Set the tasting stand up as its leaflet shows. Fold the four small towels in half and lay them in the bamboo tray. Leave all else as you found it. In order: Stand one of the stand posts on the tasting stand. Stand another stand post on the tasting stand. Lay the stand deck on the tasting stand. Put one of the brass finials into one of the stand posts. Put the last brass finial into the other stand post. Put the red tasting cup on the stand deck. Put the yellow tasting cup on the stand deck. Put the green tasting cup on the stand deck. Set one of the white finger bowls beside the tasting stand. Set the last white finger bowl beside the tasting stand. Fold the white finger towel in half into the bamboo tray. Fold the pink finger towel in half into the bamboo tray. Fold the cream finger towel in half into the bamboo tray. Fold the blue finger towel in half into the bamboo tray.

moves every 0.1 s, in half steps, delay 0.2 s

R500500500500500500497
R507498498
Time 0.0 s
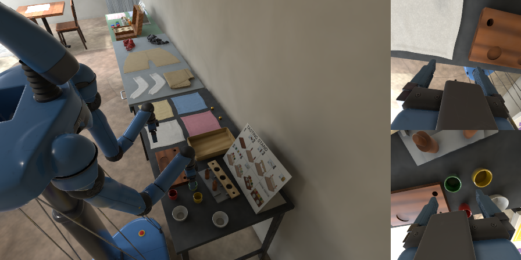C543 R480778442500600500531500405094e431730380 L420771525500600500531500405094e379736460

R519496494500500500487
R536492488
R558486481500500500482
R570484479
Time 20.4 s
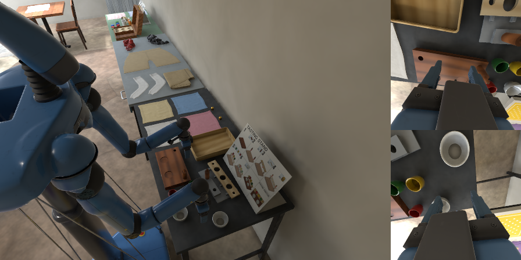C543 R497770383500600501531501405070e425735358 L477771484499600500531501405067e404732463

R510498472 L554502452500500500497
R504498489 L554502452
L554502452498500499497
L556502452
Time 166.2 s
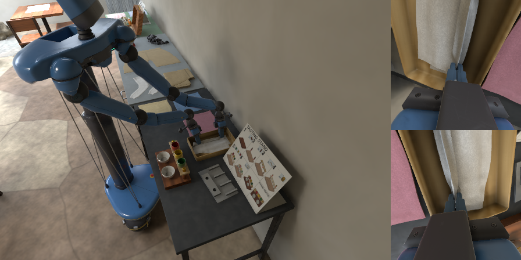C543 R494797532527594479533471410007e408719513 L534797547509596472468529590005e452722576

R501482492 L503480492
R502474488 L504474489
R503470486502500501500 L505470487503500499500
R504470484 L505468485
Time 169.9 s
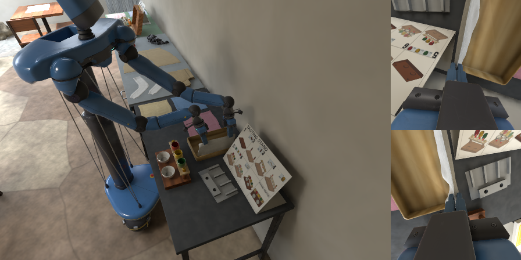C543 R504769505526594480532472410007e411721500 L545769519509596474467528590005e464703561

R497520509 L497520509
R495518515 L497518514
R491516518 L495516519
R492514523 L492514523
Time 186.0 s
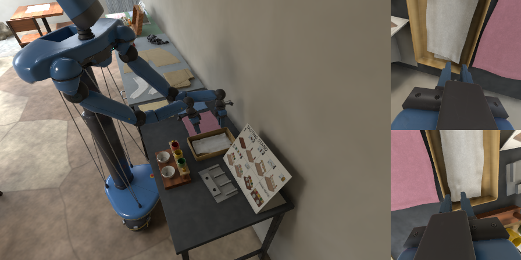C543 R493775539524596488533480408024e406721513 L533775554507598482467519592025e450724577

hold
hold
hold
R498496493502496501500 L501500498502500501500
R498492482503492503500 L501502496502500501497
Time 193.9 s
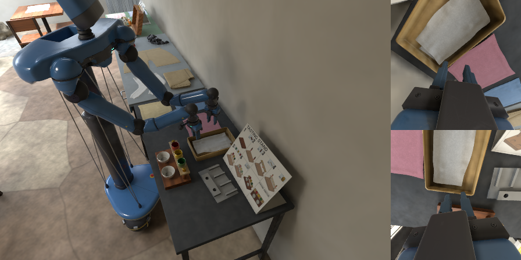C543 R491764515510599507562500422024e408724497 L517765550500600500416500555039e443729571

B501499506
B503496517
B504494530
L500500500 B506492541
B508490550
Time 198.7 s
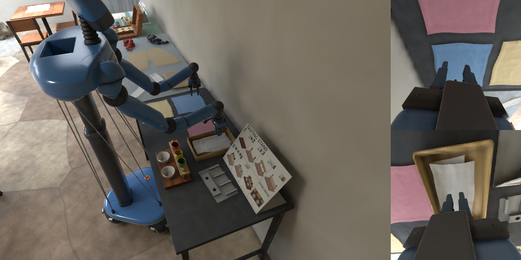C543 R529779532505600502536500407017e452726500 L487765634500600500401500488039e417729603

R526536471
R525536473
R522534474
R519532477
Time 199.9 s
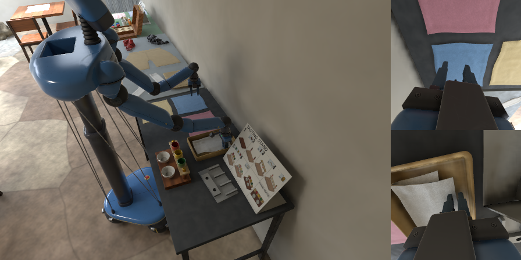C543 R538798522505600502534500406014e462718498 L487765634500600500401500488039e417729603

R500506500
hold
hold
hold
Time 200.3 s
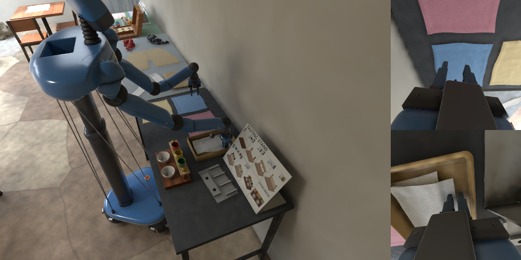C543 R538799522505600502534500406014e462718498 L487765634500600500401500488039e417729603

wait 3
R499502502
R499502504
R498502506
R499502508
R499502508
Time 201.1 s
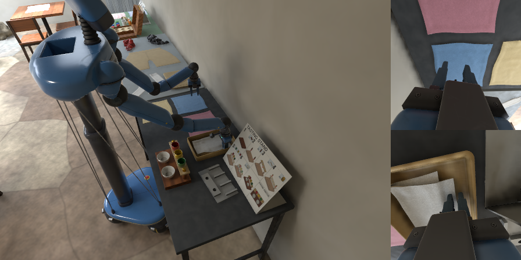C543 R538799522505600502534500406013e462718498 L487765634500600500401500488039e417729603

R499502508
R499502508
R500502506
R500502506
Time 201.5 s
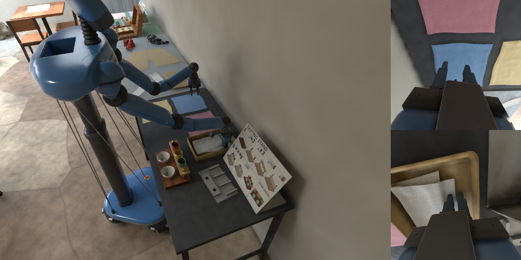C543 R538799524505600502534500406013e463717499 L487765634500600500401500488039e417729603

R499502508
hold
R501502504
hold
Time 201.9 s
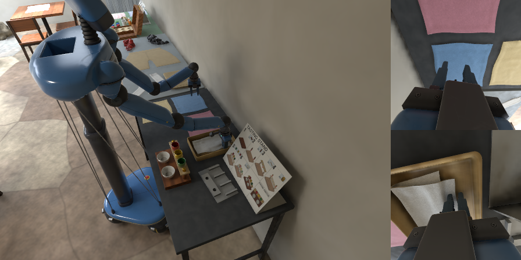C543 R538799525505600502534500406013e463716500 L487765634500600500401500488039e417729603

R499502502500500500500
R499502502
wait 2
R499496502
R499490502
R499482502
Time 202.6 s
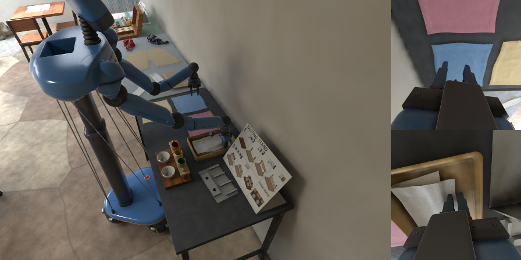C543 R538799525505600502534500406013e463716500 L487765634500600500401500488039e417729603

R497472501
R494462504
R492454510
R489450513
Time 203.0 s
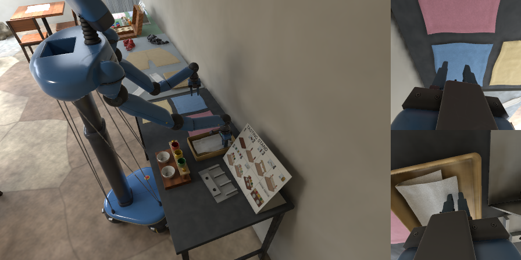C543 R537795526505600502534500406014e460719499 L487765634500600500401500488039e417729603

R489452513
R491462512
R495476509
R497488503
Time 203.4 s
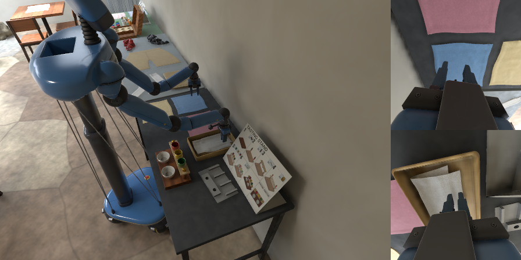C543 R535784528505600502534500406014e457722500 L487765634500600500401500488039e417729603

hold
hold
hold
R496500505500494500500 L499502496
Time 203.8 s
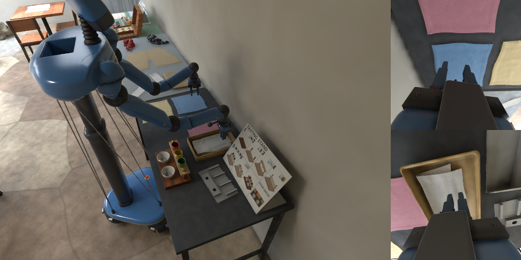C543 R535782529505600502534500406014e457722500 L487765634500600500401500488039e417729603

R491500512500486500505 L501506492500498500503
R485500522499478502500 L502510488500496500500
R481502529497470501509 L502512484500496500505
R478502532498464499500 L503514480500496500500
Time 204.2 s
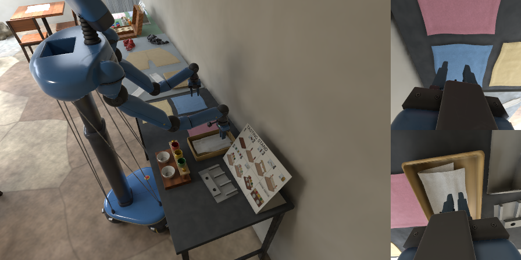C543 R533782532504600502543500410014e456722501 L487767633500600500401500487039e416729602

R475502533500462500508 L506516479500494500506
R475502533500462500500 L504516478500494500500
R475504533499462502504 L503516480500494500508
R476504532499462502500 L503516480500494500500
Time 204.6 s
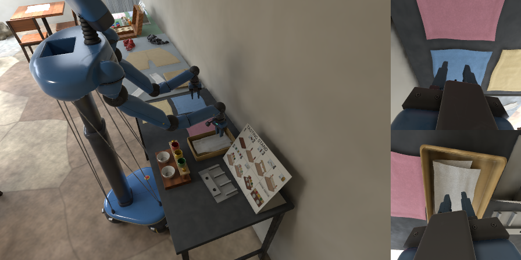C543 R528782539504600502567499426027e453724504 L488770628500600500401500483044e416730600

R477502534498462499504 L504516478500496500500
R475502533498462499500 L504516478500496500500
R475502533499464502504 L503516480501494498503
R476502532499464502500 L503516480501494498500
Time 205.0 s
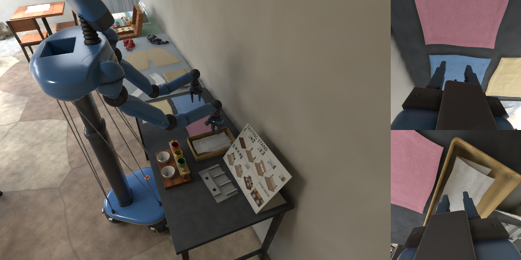C543 R522783547503600502586498449035e451724507 L489774623499600500402499479047e415731598

R478502532500462500504 L503514480500494500500
R477502534500462500500 L504516478500494500500
R475502533497462501504 L504516478498496499503
R475502533497462501500 L503516480498496499500
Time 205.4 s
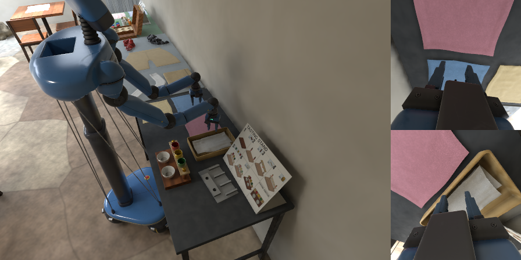C543 R517784554502600502597499476043e449724510 L490778619500600500403500474050e415732596

R475502533500464500504 L503516480500494500500
R475502533500464500500 L504516478500494500500
R476502532499462502504 L504514478500496500503
R478504532499464502500 L503516480500496500500
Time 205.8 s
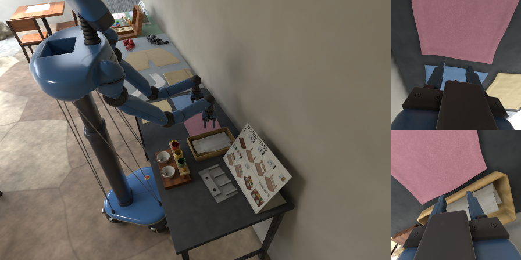C543 R511785562501600501600499505051e447724514 L491782614500600500404500471053e414732594

R479506528500466500500 L504518482500494500500
R484514522498474499500 L503522486
R488524515498484499500 L502528490500498500500
R495530509500492500500 L501534496
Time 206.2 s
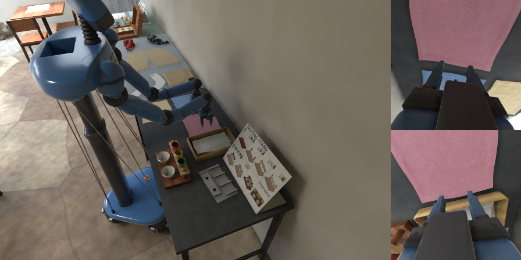C543 R507787568500600500595500530055e445723517 L492786610500600500405500467056e414733592

R499534502 L501536498
R501532498 L500532500
R501526498 L498526499
R500514500 L500514500
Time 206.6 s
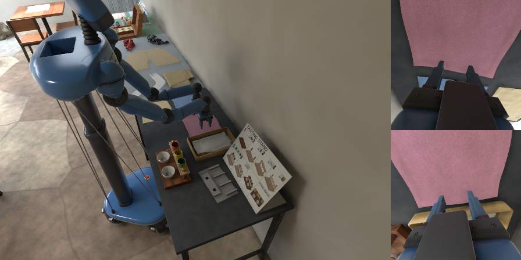C543 R506794569500600500594500533055e446722518 L492794610499600500406499467056e414733592

R499504502 L500506500
L500500500
R498500499
hold
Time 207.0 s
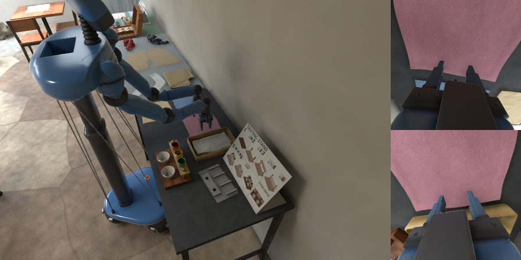C543 R506796569500600500594500533055e446722518 L492796610500600500406500467056e414733592

hold
hold
R500502500 L500502500
R500506500 L500506500
R502512501 L500510500
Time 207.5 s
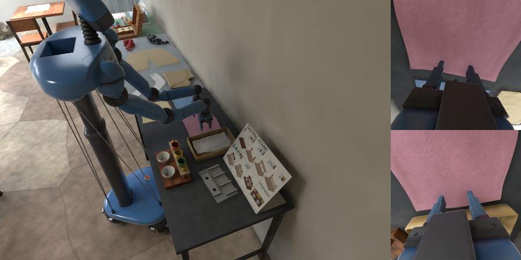C543 R506796569500600500594500533055e446722518 L492796610500600500406500467056e414733592

R502516501 L500514500
R500514500 L500516500
R500512500 L500512500
R500508500 L500510500
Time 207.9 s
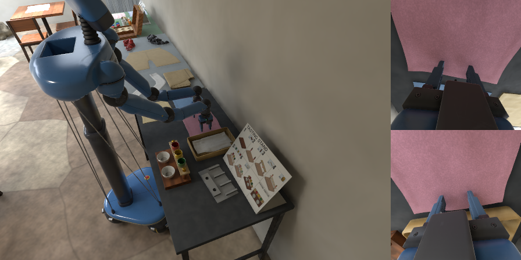C543 R507799569500600500594500533055e447721519 L492799610500600500406500467056e415732592

R500506500 L500508500
R500506500 L500506500
R500506500
L500506500
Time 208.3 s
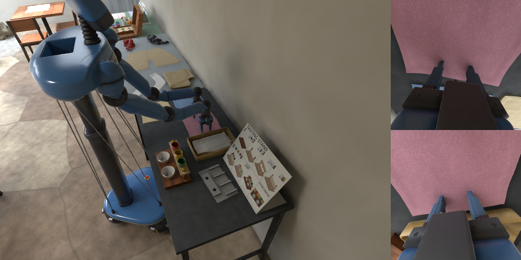C543 R507801569500600500594500533055e448720520 L492801610500600500406500467056e415732592

R500506500 L500508500
hold
hold
R500506500500500500496 L500506500500500500495
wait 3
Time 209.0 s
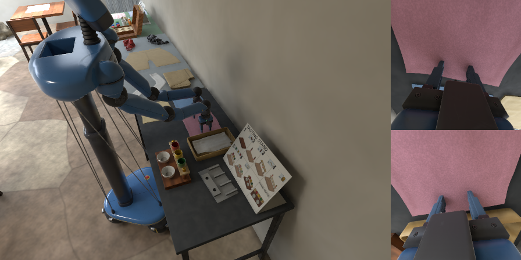C543 R507801569500600500594500533055e448720520 L492801610500600500406500467055e415732592

hold
hold
R500506500499500502494 L500506500500500500494
hold
hold
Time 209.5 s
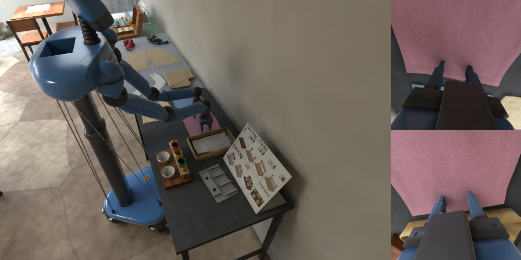C543 R507801569500600500594500533047e448719520 L492801610500600500406500467047e415732592

hold
R500506500500500500495 L500506500500500500495
hold
hold
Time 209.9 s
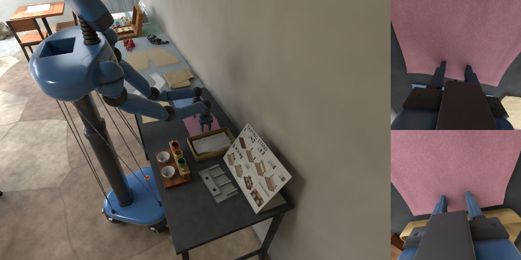C543 R507801569500600500594500533042e448719520 L492801610500600500406500467043e415732592

hold
R498506499500500500495 L500506500500500500495
hold
hold
hold
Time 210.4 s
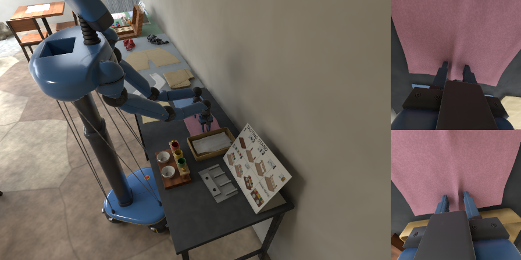C543 R507801569500600500594500533038e448720520 L492801610500600500406500467039e415732592

R499506497499500502494 L500506500500498500494
hold
hold
R501506498500500500500
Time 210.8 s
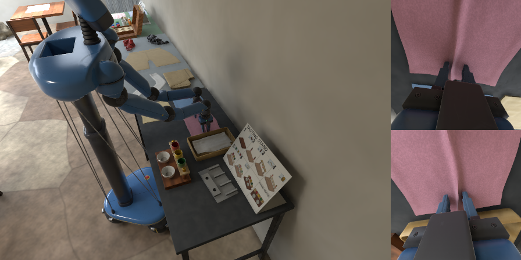C543 R507801569500600500594500533033e448719520 L492801610500600500406500466034e415732592

R500506500500500500495 L499506502500500500495
hold
hold
R499506497
R499506497500500500495 L500506500500500500494
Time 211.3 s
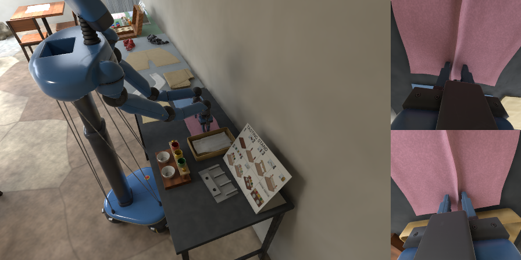C543 R507801569500600500594500533029e448719520 L492801610500600500406500467030e415732592

hold
hold
hold
R500506500499500502494 L500506500499500502495
hold
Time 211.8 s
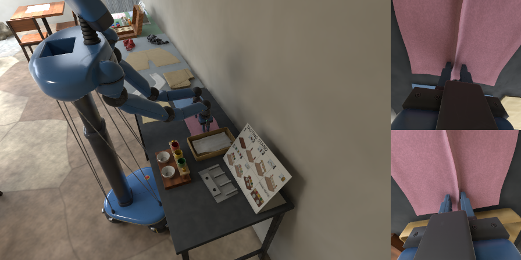C543 R507801569500600501594499533025e448720519 L492801610501600500406501467025e415732592

hold
hold
R499506497500500500495 L499508502500500500494
hold
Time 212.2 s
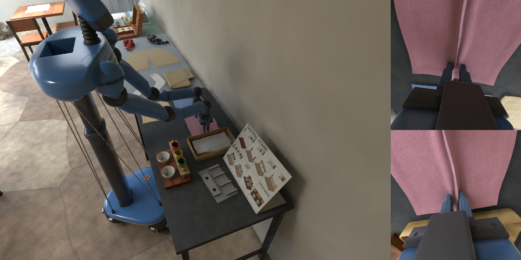C543 R507801569500600500594500533019e448719520 L492801609500600500406500467021e415732592

hold
hold
R498506499497500501492 L499508502500500500492
R500506500497500501492 L500508500500500500492
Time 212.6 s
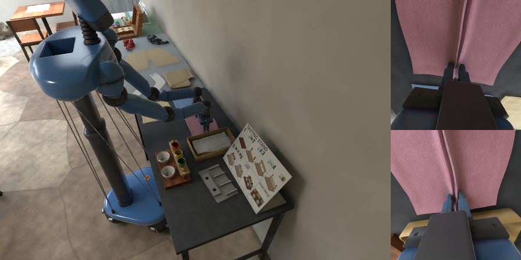C543 R507801569500600501594499533016e448720519 L492801610500600500406500467017e415732592

R500508500500500500495 L500508500500500500495
R501508498500500500495 L500508500500500500495
hold
R501508498
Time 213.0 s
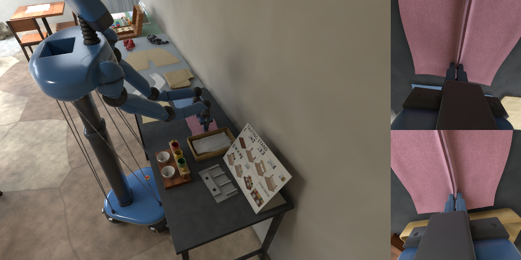C543 R507801569500600500594500533007e448720520 L492801609500600500406500467008e415732592

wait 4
R501504498 L499502502
R501498498 L499498502
R499490497 L501490503
R498482499 L499478502
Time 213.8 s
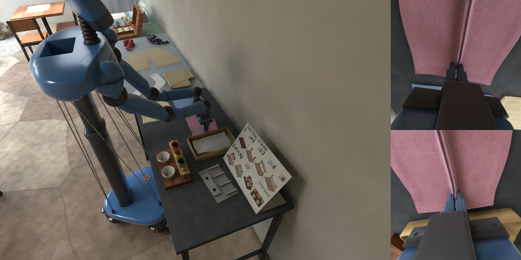C543 R507800569500600500594500533006e448720519 L492800609500600500406500467008e415732592

R498476499 L497472501
R499472497500500500490 L498472499
R499472497 L500474500
R500472500 L500472500
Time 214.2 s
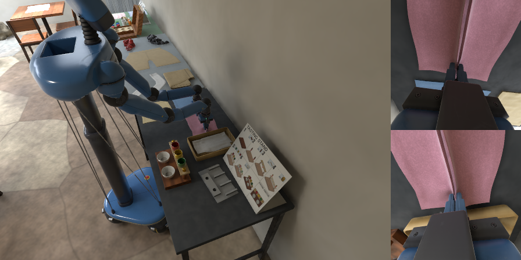C543 R507795569500600500594500533006e446722518 L492795610500600500406500467008e414733592

R500468500501500498500 L499468502501500496500
R500464500502500494500 L499466502502500494500
R497462501501500492500 L497462503502500494500
R497460501500500494500 L497460503502500494500
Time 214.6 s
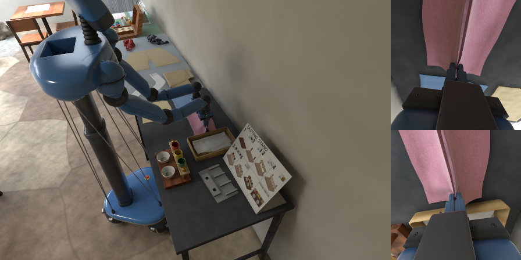C543 R507788569502600501594497533005e444724517 L492788610503600500406503467008e413734592

R500460500502500494500 L499460502505500493500
R500462500503500492500 L499460502505500493500
R500462500503500492500 L499462502503500492500
R499460502503500492500 L499462504503500492500
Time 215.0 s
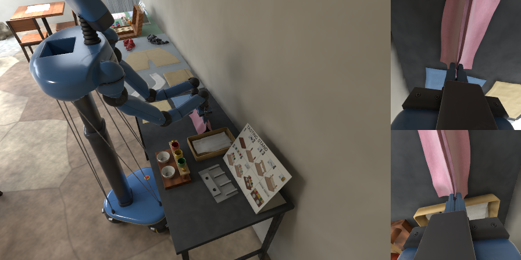C543 R506779570508600503594492533005e442726515 L492779610508600503406509467008e411735591

R499462504501502492500 L500460506502502494500
R495462507503504492500 L500462511502504494500
R488466515505508493500 L501466520503508492500
R483472524505514493500 L503472527503514492500
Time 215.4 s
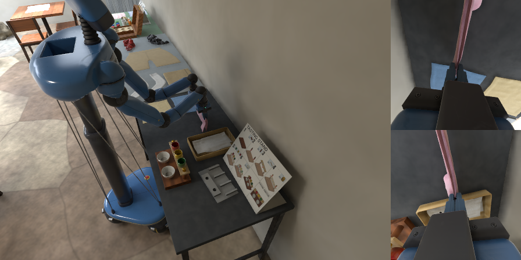C543 R506770571513599505594486531005e440728515 L492770611513599504406514468008e410735591

R478476530505518493500 L507476534502520494500
R475478533506520496500 L507476539500522494500
R474478535508520496500 L507478539500522494500
R474476535508520495500 L507478539502522494500
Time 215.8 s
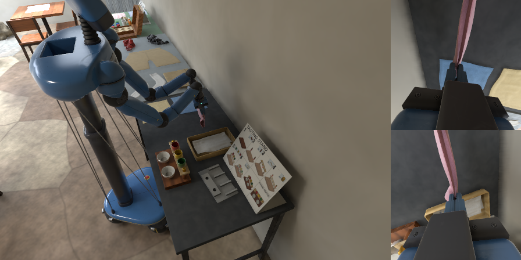C543 R501765577518598507596481518005e437728517 L493765619519598503404519482008e411734595

R475478533507522494500 L507478539502522494500
R476480530506520496500 L504478536502520494500
R481484523505514498500 L503484527502516494500
R488490515503510497500 L504490518501510496500
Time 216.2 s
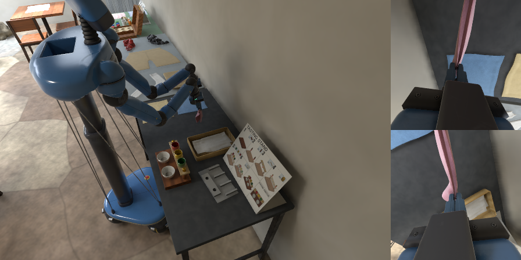C543 R496760584523597509597476502005e434728520 L495760627523597500403523498008e412733599

R493494506 L502494507501506498500
hold
L500500500
R501500498
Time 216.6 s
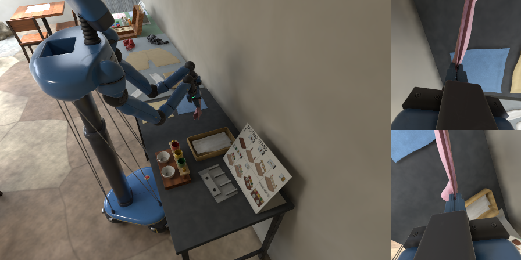C543 R494758587525596509597475498005e433728521 L495758629525597499403525503008e412732601

hold
B500500499
B499502492
B497504481
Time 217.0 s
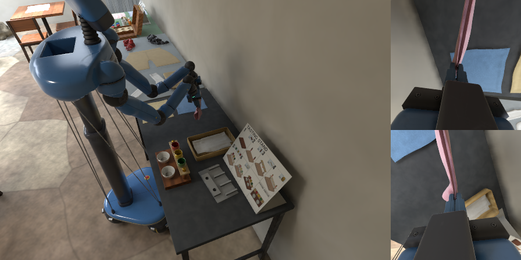C543 R494759586525596509597475498005e433728521 L495759629525597499403525503008e413732601

B496506469
B495508458
B493511448
B492512441
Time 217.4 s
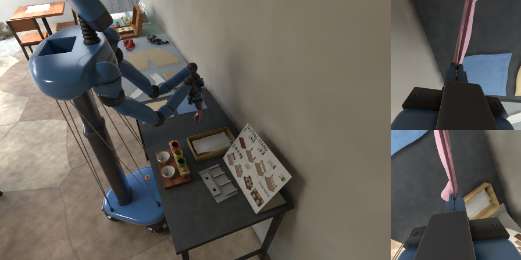C543 R497759576526596507596475489005e430728517 L502759619525597497404525512008e417732598

B491514434
B491515429
B491515426
B491515425
